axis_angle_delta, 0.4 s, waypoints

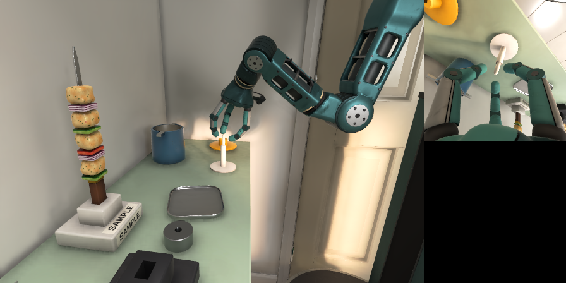R 472 -10 115, 33 -1 -94, -21 97 -8, 37, tips 0 -27 153, 23 14 153, -23 14 153. Camera 381 635 294, 18 -93 -30, -98 -19 0

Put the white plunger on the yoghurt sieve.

position: 0.0 0.1 -3.9; rotation: 0.01 -0.99 -0.14 0.4; gripper: 2.1; thumb: 0.0 0.8 0.0; index: -0.8 -0.5 0.0; middle: 0.8 -0.5 0.0
